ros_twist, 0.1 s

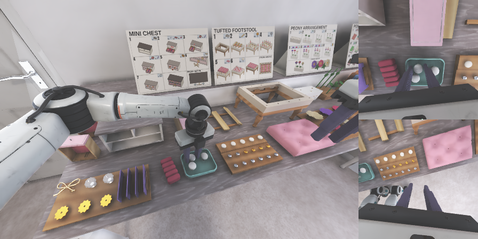R 386 -440 213, 1 0 -100, -15 -99 0, 38. L 423 -53 33, 0 0 -100, 41 -91 0, 38. Base. Head 0 42. Camera 154 0 490, 74 0 -67, 0 -100 0

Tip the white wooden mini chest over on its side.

right_twist: {linear: {x: 0.000, y: 0.000, z: 0.000}, angular: {x: 0.00, y: 0.00, z: 0.00}}
right_gripper: {position: 0.038}
left_twist: {linear: {x: 0.000, y: 0.000, z: 0.100}, angular: {x: 0.00, y: 0.00, z: 0.00}}
left_gripper: {position: 0.038}
cmd_vel: {linear: {x: 0.000, y: 0.000}, angular: {z: 0.00}}
head: {pan: 0.00, tilt: 0.00}
